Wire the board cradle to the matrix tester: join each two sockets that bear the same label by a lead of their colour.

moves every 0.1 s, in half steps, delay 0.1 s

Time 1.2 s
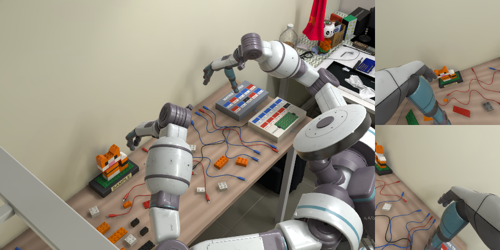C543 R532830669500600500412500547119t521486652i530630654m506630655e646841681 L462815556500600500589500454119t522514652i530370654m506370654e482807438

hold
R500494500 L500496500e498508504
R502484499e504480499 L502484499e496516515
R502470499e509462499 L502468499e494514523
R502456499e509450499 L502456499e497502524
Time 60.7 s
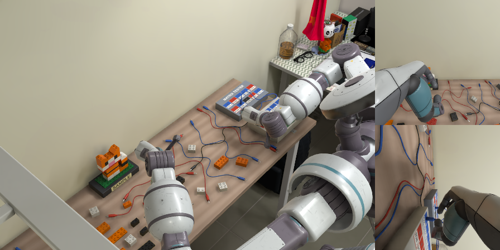C543 R572866661532558575412490546006t524539633i527578636m509554593e664803676 L470828563529581551587500450011t524464633i526419635m509446593e500813414

R493442480490502507500 L537526601503476500500
R502442493481502512500 L537526601501474501500
R507446505474502516500 L538524603501474501500
R512452513471502518500 L538526603500476500500
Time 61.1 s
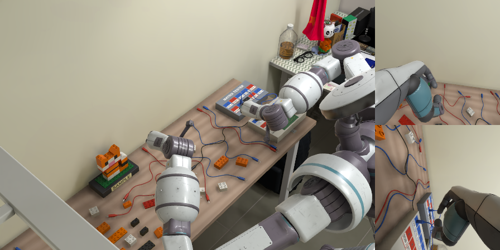C543 R571855657529567569413489547006t524539633i527578636m509554593e669799677 L477834585519580557594501467011t524464633i526419635m509446593e493831439

R513454518471502518500 L537526601500476500500
R516454521468504518500e588472493 L536526597500476500500e496554633
R519454524466504519500e595470490 L535526595501478501500e502546628
R523456528466502522500 L535526595501478501500e509542629
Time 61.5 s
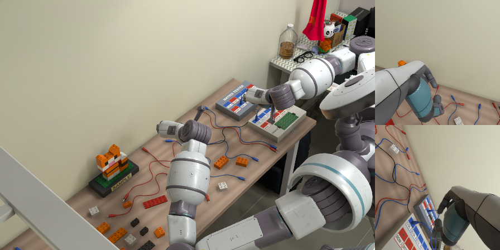C543 R573845660520583551415489552006t524539633i527578636m509554593e687793676 L484838606510580560599501483011t524464633i526419635m509446593e492843466

R525462528466502522500 L537530598500476500500e517540635
R527462533466504522500 L537528601500476500500e524534637
R526466535466504519500 L537530604500476500500e531528633
R526470535468502518500 L536532602501476501500e537524631
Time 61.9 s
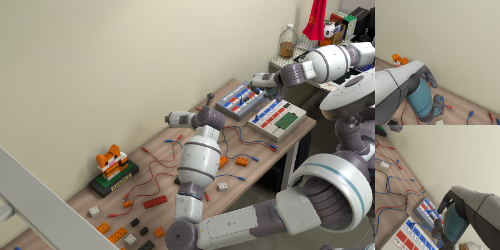C543 R578838665507595529418489557006t524539633i527578636m509554593e707790671 L491844626500579562600501500011t524464633i526419635m509446593e497851494

R528472534469502520500 L536530600501476501500e541516627
R529476536468502521500 L535534595500476500500e545514619
R531474537466502522500 L533530594500478500500e548508613
R533476540465504521500 L533534594500478500500e554504611
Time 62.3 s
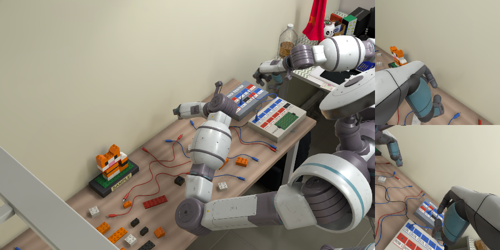C543 R583832671494600507421491560006t524539633i527578636m509554593e724788664 L498850647489578561599501517011t524464633i526419635m509446593e506854519

R533480540465504521500 L536536597501476501500e561500609
R532482541468504521500 L536540600501476501500e566496610
R530482540468502521500 L534542598500476500500e572492607
R531482537466502519500 L535546595500476500500e577490603
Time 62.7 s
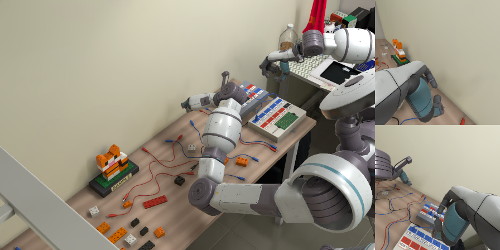C543 R589827679479596483423494564006t524539633i527578636m509554593e736788657 L505857668479578560594501533011t524464633i526419635m509446593e519853542

R528480534469504520500 L535550593501476501500e578482599
R525482531471504518500 L532558587501478501500e562462590
R523480528475502517500 L527558578503480500500e544440582
R516486521481502512500 L518558556501484499500e529442562
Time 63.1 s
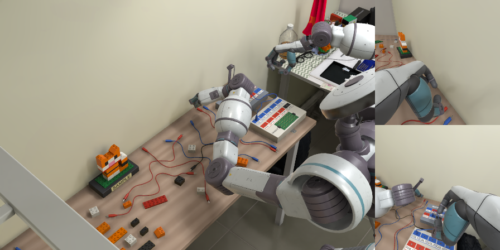C543 R594822685466587464425498566006t524539633i527578636m509554593e742787652 L511867687469577556588501548011t524464633i526419635m509446593e533845562

R508490512488502508500 L511556536499488499500e519454542
R504496504493500504500 L502552517e506470524
L500544506e497482508
R500498500500500500500 L497530500501500499500e493488501
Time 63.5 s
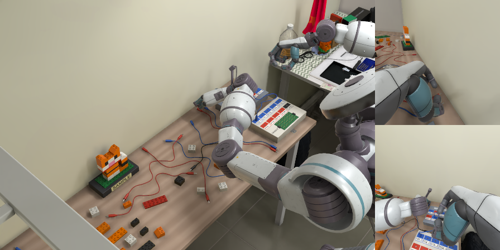C543 R596821687461582457426500567006t524539633i527578636m509554593e743787651 L513878693464577553584501555011t524464633i526419635m509446593e535838568

L499520499e494492500
L500510500e496496498
L500504500
L500500500
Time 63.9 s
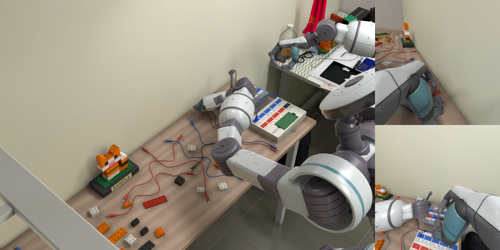C543 R596820687461582457426500567006t524539633i527578636m509554593e743787651 L513882693465576554584500555011t525464633i526419635m509446593e535837568

hold
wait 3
L499500499
hold
hold
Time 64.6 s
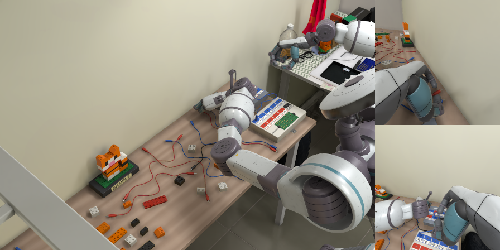C543 R596820687461582457426500567006t524539633i527578636m509554593e743787651 L513882693465577554584500555011t525464633i526419635m509446593e534837568

hold
L502508493500502500500e490498492
L502514487500504500500e480498486
L499522487e481498488
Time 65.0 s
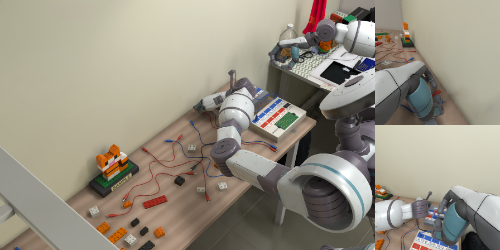C543 R596820687461582457426500567006t524539633i527578636m509554593e743787651 L513883692465576554584500554010t525463633i526419635m509446593e532837567

L499526493t498501501e490498492
R500500500 L497520500500502500500
L493516504
L488510508
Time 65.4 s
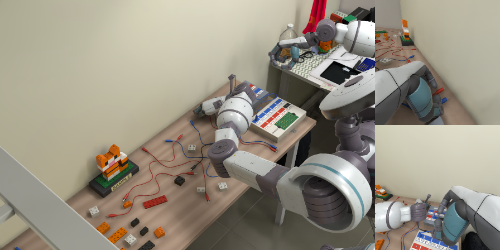C543 R596820687461582457426500567006t524539633i527578636m509554593e743787651 L513887691466576555585500552011t524464634i526419635m509446593e531837566

L485504511t501500500
L485504511
L488504511
L493504507t500500499
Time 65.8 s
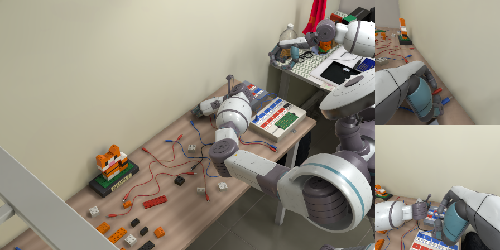C543 R596820687461582457426500567006t524539633i527578636m509554593e743787651 L510889693467577555585500552011t525464633i526419635m509446593e533837567

L497506503
hold
hold
L499502501t499501501
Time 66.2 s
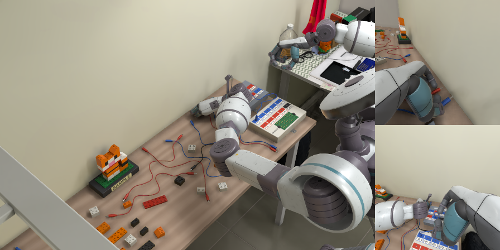C543 R596820687461582457426500567006t524539633i527578636m509554593e743787651 L509889694467577555585500552011t525464632i526419635m509446593e533837567

hold
hold
hold
L500504500499498501500t500500501i500501500
